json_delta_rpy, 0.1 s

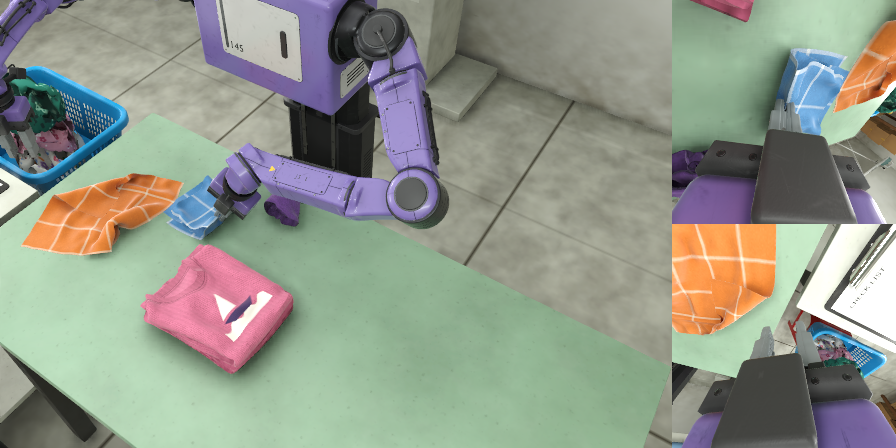R 480 -383 942, 0 0 -100, 58 -82 0, 34. L 314 3 823, 2 -46 -89, 4 -88 47, 2. Base. Camera 924 706 1835, -54 -36 -76, -55 84 0

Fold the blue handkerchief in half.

{"left": {"position": {"x": -0.7, "y": 0.5, "z": -0.5}, "grip": 0.00}}
